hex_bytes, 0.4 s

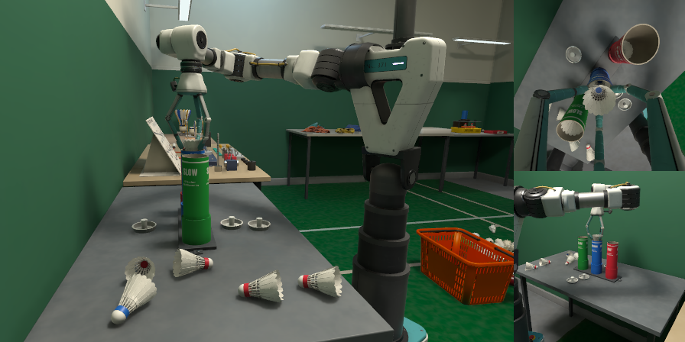R -186 120 963, 0 100 0, 94 0 35, 50, tips 0 -32 199, 27 16 199, -27 15 199. Base. Camera 374, 0 20 98, 100 -2 0

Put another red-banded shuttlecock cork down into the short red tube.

78C7E87407E67F17AB8DF80079E7FA85282C7F77B68327F7800800800
